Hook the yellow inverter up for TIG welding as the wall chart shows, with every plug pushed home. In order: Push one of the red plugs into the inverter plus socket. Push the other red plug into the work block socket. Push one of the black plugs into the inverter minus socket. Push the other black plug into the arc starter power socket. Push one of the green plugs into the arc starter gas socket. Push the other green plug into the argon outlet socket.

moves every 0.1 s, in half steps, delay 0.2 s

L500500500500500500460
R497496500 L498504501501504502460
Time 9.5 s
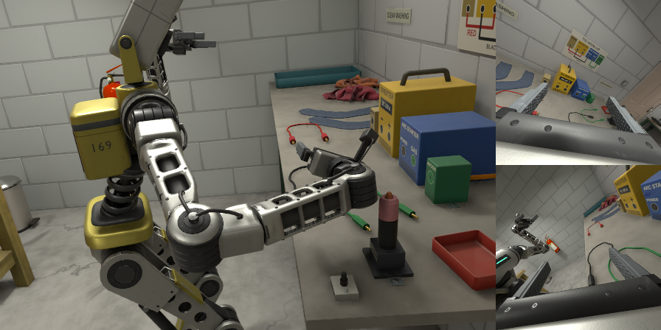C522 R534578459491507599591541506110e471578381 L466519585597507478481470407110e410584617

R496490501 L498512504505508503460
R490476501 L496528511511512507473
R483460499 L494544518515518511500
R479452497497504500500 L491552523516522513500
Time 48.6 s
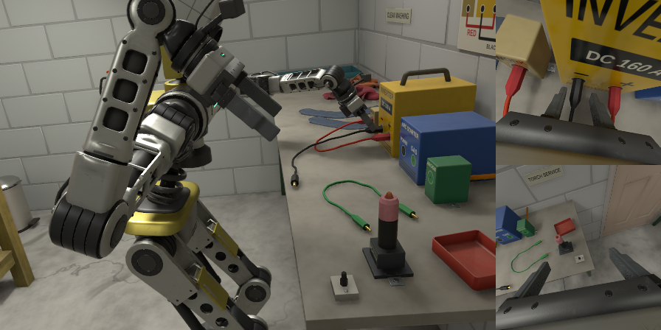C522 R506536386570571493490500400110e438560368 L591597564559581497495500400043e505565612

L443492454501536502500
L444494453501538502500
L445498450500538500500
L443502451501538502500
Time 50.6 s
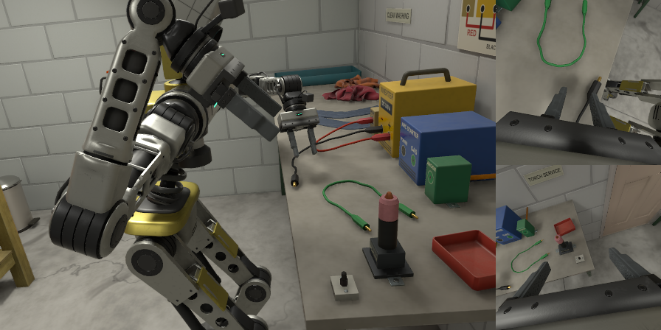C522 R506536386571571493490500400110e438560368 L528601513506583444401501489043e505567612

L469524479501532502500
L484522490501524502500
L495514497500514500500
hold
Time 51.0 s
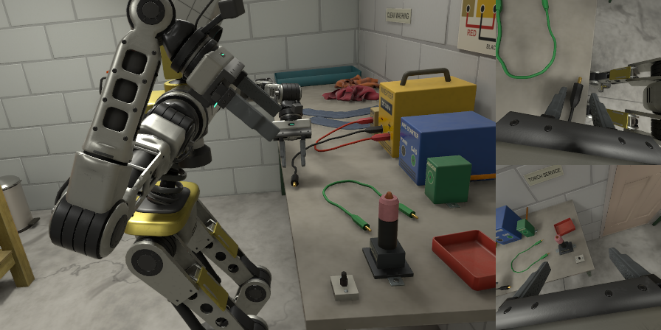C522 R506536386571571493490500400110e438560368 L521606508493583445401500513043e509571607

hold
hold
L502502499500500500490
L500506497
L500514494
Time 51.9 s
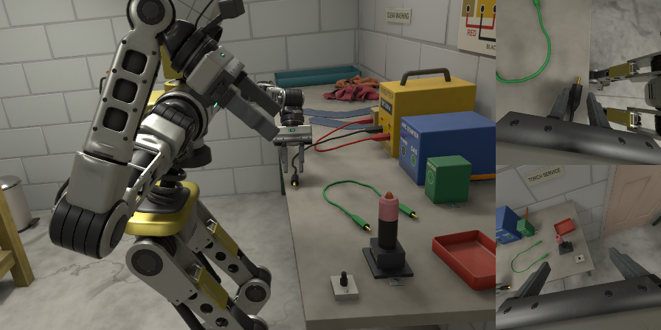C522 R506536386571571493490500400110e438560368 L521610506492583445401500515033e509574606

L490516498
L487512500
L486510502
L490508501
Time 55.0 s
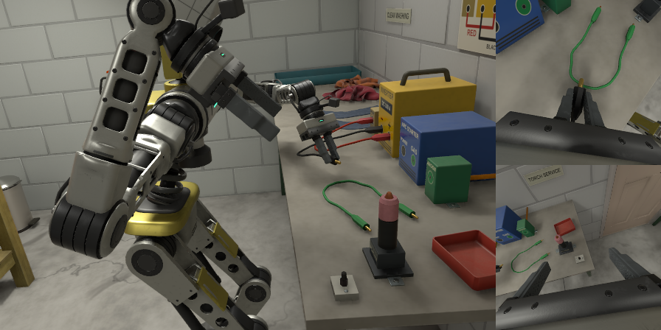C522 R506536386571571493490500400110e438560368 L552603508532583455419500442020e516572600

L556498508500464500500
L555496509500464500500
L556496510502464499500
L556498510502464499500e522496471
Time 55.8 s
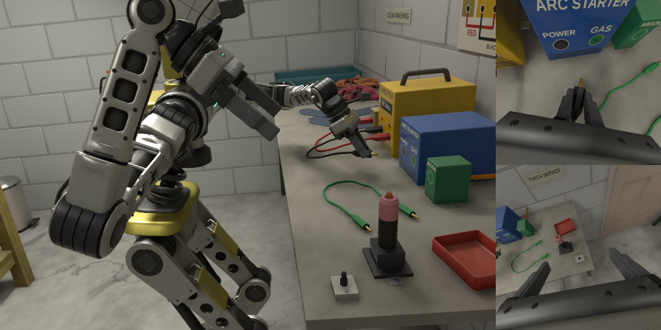C522 R506536386571571493490500400110e438560368 L577602512551584480463500407020e525573588

L545502507502464499500
L534504506502470499500
L522504505500476500500
L511502504500486500500
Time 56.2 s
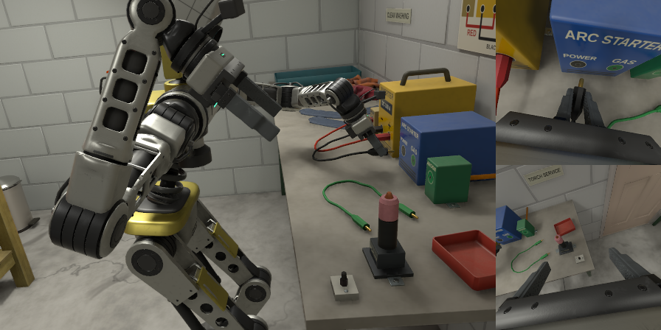C522 R506536386570571493490500400110e438560368 L588603513555584494489501401020e529573580

hold
L500500500
hold
hold
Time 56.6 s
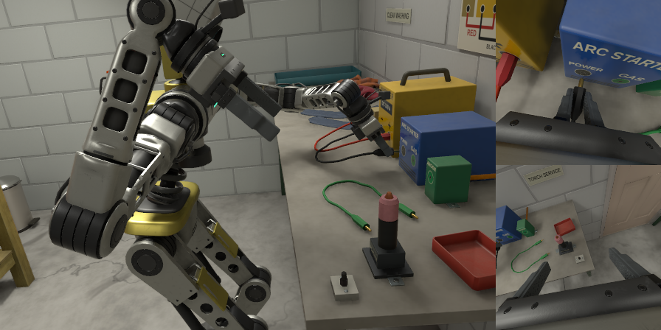C522 R506536386571571493490500400110e438560368 L590603514555584499497501400020e530573578

L506500500498498501500
L513500500498496501500
L516500500
L517500499
L520500499
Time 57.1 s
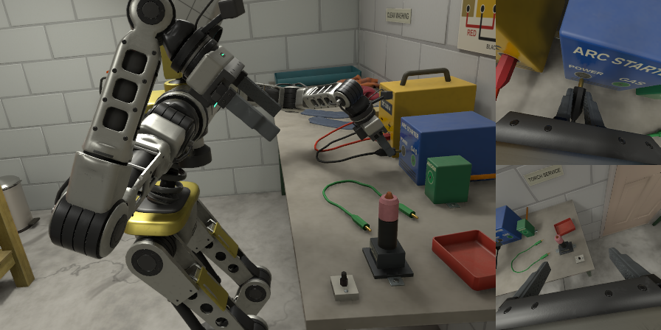C522 R506536386571571493490500400110e438560368 L592603514554584500499500400020e530572577

L523500499
L530500501
L537500500
L537502500
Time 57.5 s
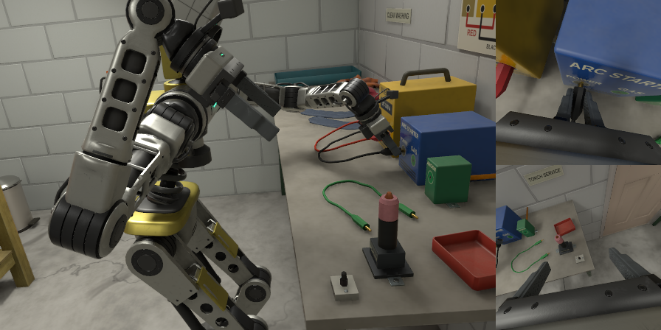C522 R505536386571570493490500400110e438560368 L596603514554584500499500400020e531572575

L537502500
hold
hold
hold
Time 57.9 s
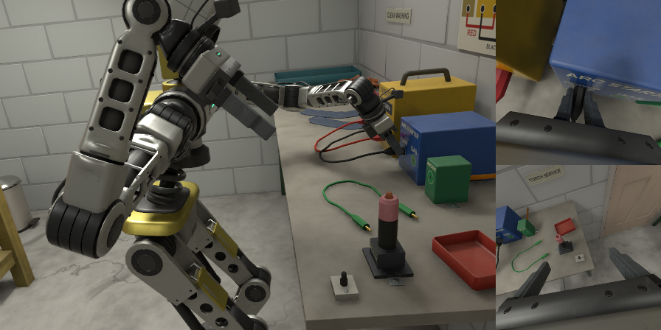C522 R504536387571570493490500400110e438560368 L597603514552585500499501400020e532571573

L535500502
L523500502
L508500501
L501500502498498494500
L497500500
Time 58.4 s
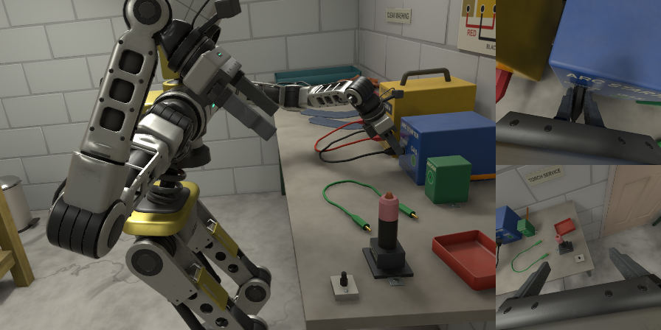C522 R505536386571570493490500400110e438560368 L597603514553585500499501400020e532571574

L497500500
hold
hold
L498500501500500500519
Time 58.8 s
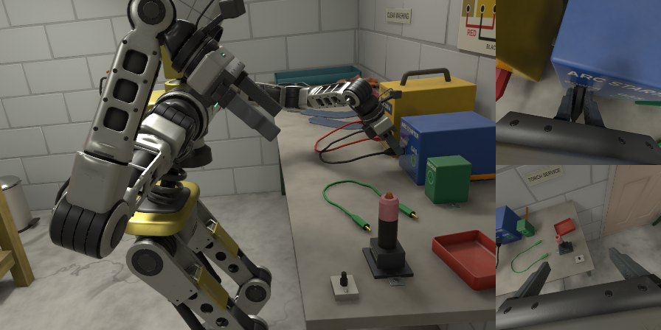C522 R506536386570571493490500400110e438560368 L597603514554584499499500400020e531572575

hold
hold
L497500500
L494494500
L490484498
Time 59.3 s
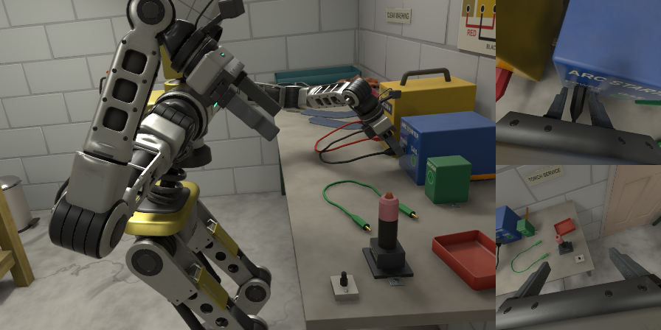C522 R506536386571571493490500400110e438560368 L597603514554584499499500400039e531572575

L483472486500502500500
L475464471500508500500
L476470453500520500500
L479482441500532500500
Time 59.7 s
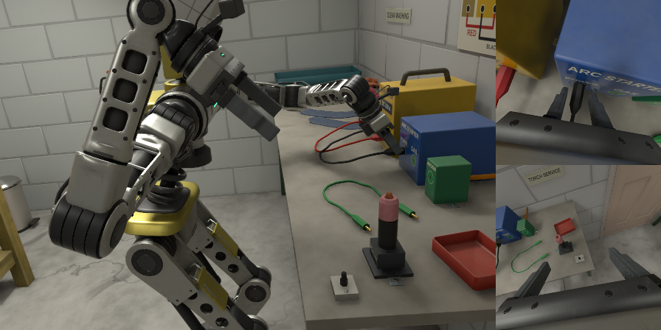C522 R506536386571571493490500400110e438560368 L594599512554584498498500400039e532570574

L484492435500536497500
L484498432499538498500
L484502432500538500500
L487504432500536500500
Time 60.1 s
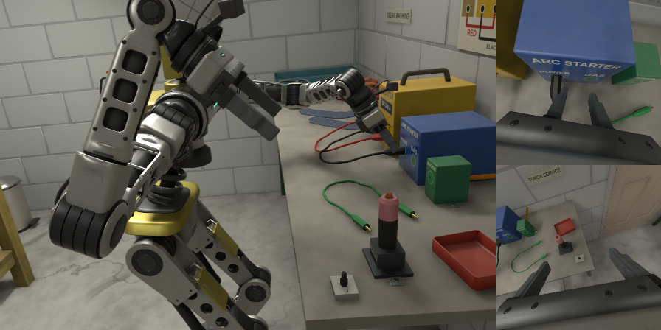C522 R506536386571571493490500400110e438560368 L589595499553583486474500403039e533569570

L489506431500536500500
L487508432499538498500
L487508432499538498500
L489510434500538500500
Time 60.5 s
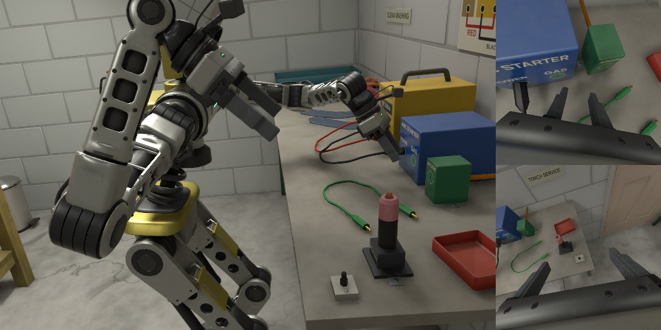C522 R506536386570571493490500400110e438560368 L586596483547583471448500414039e535569563

L489512434500536500500
L487512435499536498500
L487514435499538498500
L486516436499538498500
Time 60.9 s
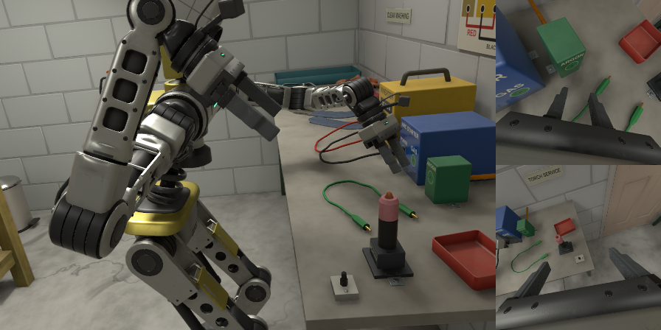C522 R506536386570571493490500400110e438560368 L584599469538583459426500432039e536570555

L487522441500536500500
L489524449500536500500
L493524470499530498500
L495520488499524498500
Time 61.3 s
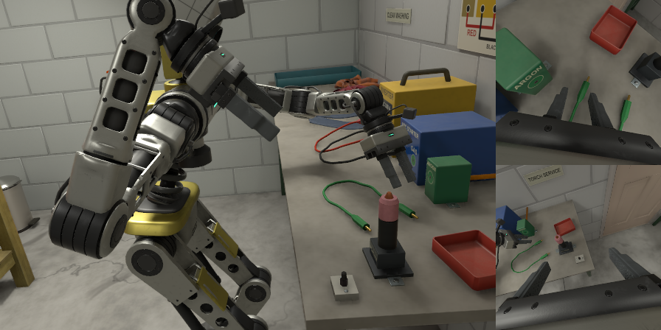C522 R506536386571571493490500400110e438560368 L580603455525583450410500456039e535571545

L497512497500514500500
L499506498
hold
hold
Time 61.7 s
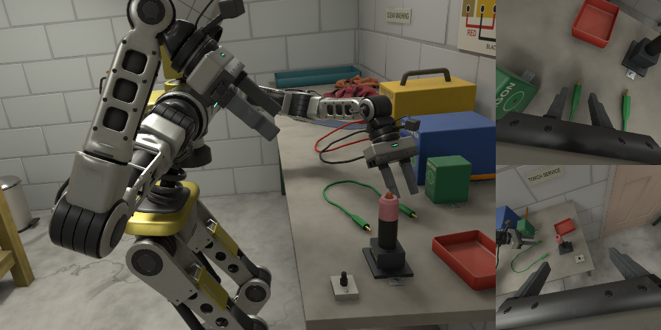C522 R506536386571571493490500400110e438560368 L579606452517583447405501470039e535572544

hold
L502506499
L503516497
L504528492
L505534490498502501500
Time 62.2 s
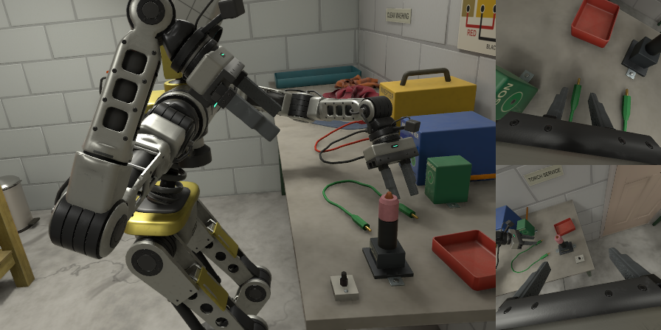C522 R506536386571571493490500400110e438560368 L580608452517583447405501470039e534572543

L504532492
L502524493
L500514497
hold
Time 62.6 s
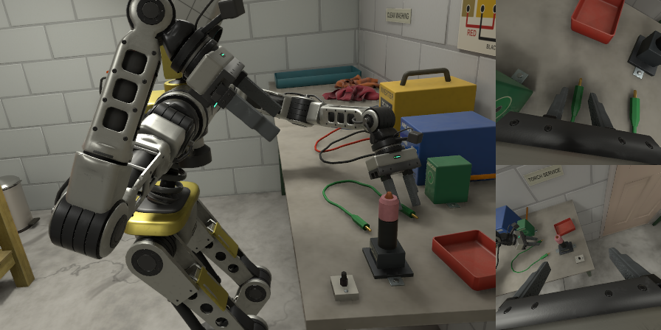C522 R506536386570571493490500400110e438560368 L580614450516583446404500471039e533575541

hold
hold
L502500499500500500461
hold
hold
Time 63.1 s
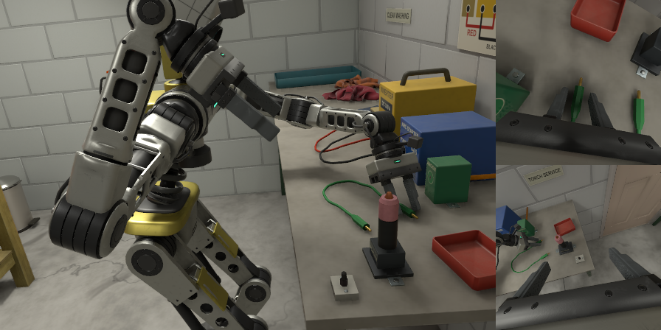C522 R506536386571571493490500400110e438560368 L580616450516583446404500471039e533575541

hold
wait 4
L500492500
L498484501
L501470504500494500500
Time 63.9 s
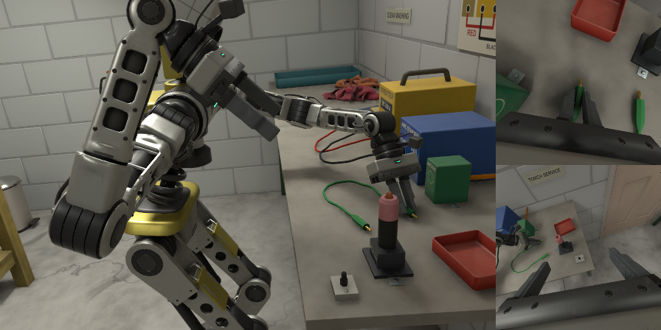C522 R506536386571571493490500400110e438560368 L581615450516583446404500471015e533575541

L502460509500486500500
L502458521500476500500
L503466534500468500500
L503480544500464500500
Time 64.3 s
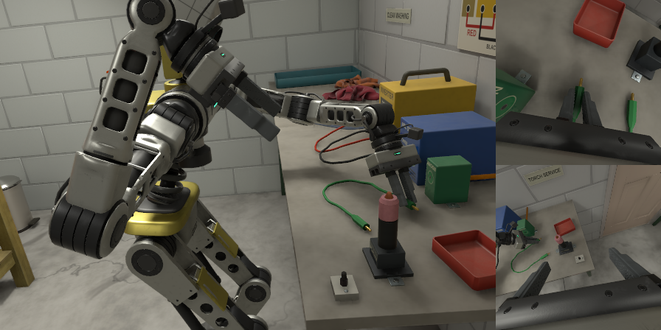C522 R506536386571571493490500400110e438560368 L581608451521582447407500464015e535572544

L504490551501464502500
L504494554501464502500
L503494553500464500500
L501494554500464500500
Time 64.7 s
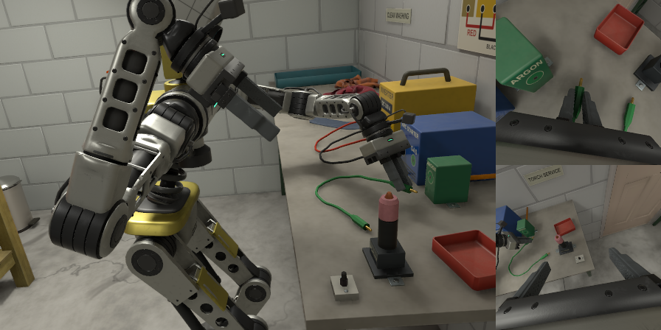C522 R506536386571571493490500400110e438560368 L582604462534583455420500440015e535571553

L501494554500464500500
L501494554501464502500
L502494556501464502500
L502494556500464500500
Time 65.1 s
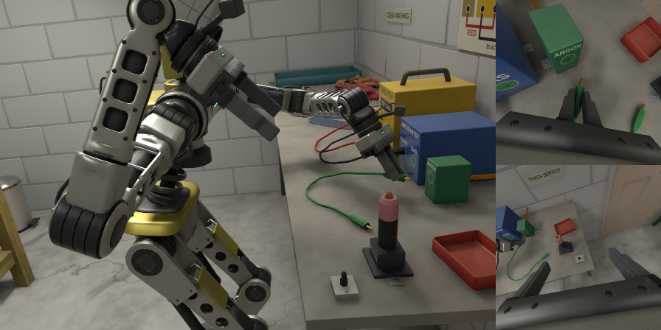C522 R506536386571571493490500400110e438560368 L582603474545582466439500420015e535572560

L502494556500464500500
L502494556500464500500
L505496553500464500500
L516500544503464500500
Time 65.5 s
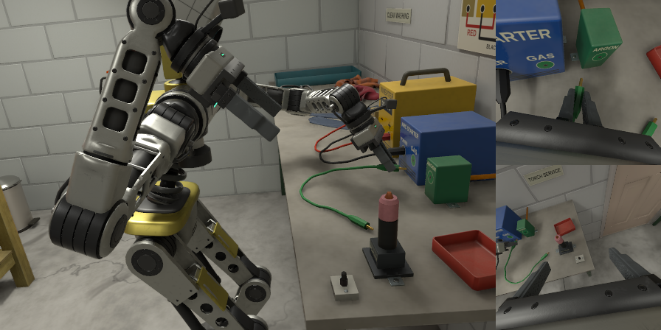C522 R506536386571571493490500400110e438560368 L583601486552583479463500407015e534572566

L527504532503466500500
L527506516500470500500
L519506507500476500500
L510504502
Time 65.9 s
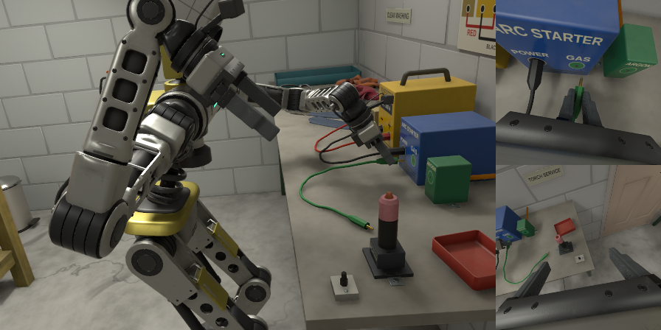C522 R506536386571571493490500400110e438560368 L587602495556583494489500401015e534572564

L504502499500496500500
hold
L500500500
hold
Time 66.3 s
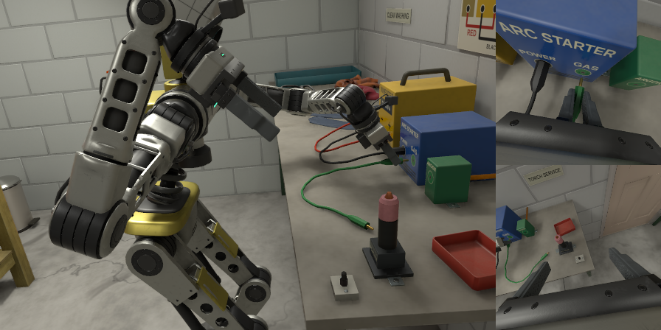C522 R506536386571571493490500400110e438560368 L589602495556583499498500400015e534572562

hold
L506500500
L510500499
L514500498
L517500499500498500500
L520500499
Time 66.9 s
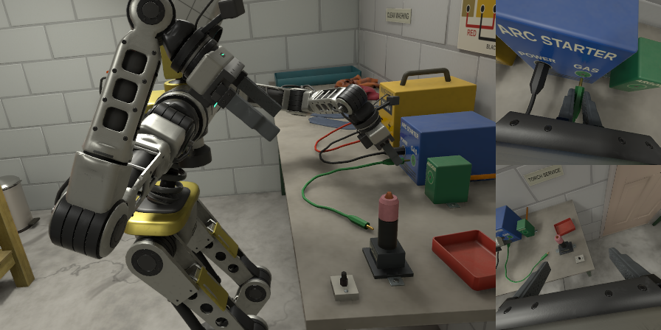C522 R506536386571571493490500400110e438560368 L591603495556583499498500400015e535571561

L523500499
L531498500
L543500501
L541500502
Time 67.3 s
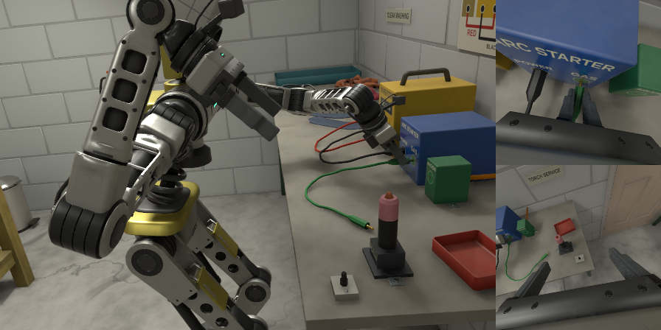C522 R505536386571570493490500400110e438560368 L594603495555583500499501400015e535570559

R504502499 L545500501
hold
L545500501497500490500
hold
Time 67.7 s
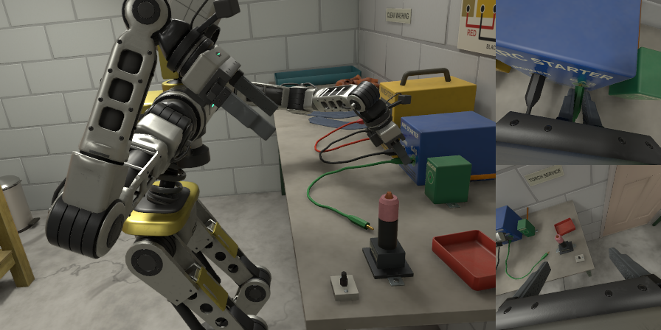C522 R504536387571570493490500400110e438560368 L595602495553585500498501400015e535570557

L543500501
L530500501
L517500501
L508500501
L503500500
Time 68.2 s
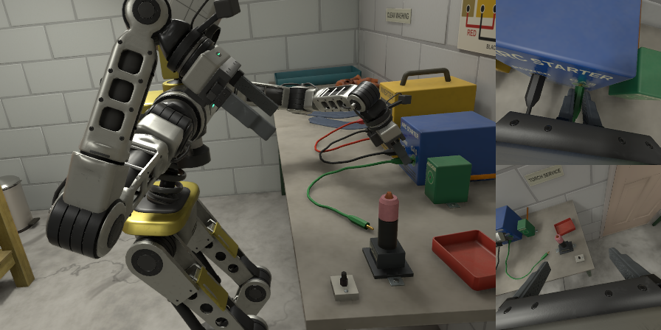C522 R505536386571570493490500400110e438560368 L596603495554584500498501400015e535570559

hold
hold
L514498501
L524498501
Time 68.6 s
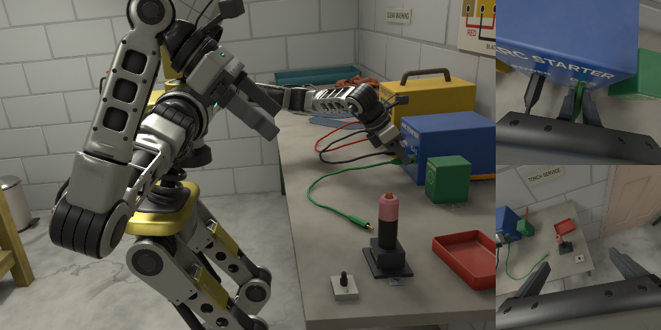C522 R505536386571571493490500400110e438560368 L596603495556583499498500400015e535571560

L534498500
L540500501
L543500501
L543500501
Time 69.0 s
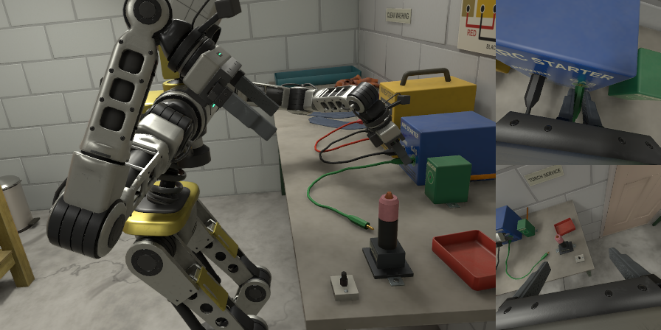C522 R504536387571570493490500400110e438560368 L596603495554584500498501400015e535570558

hold
hold
hold
L540500501
L527500501
